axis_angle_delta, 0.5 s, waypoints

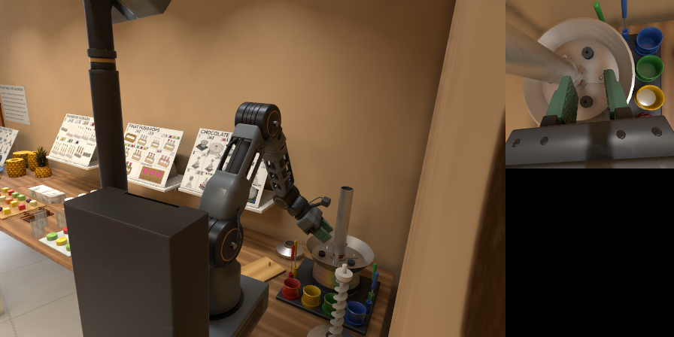R 480 -183 228, 18 -75 -64, -98 -10 -16, 35. Base. Camera -481 -359 727, 86 42 -28, 44 -90 4

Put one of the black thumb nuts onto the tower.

position: -1.9 -2.6 -0.4; rotation: 0.79 -0.13 -0.60 34.6
base: 0.0 0.0 0.0
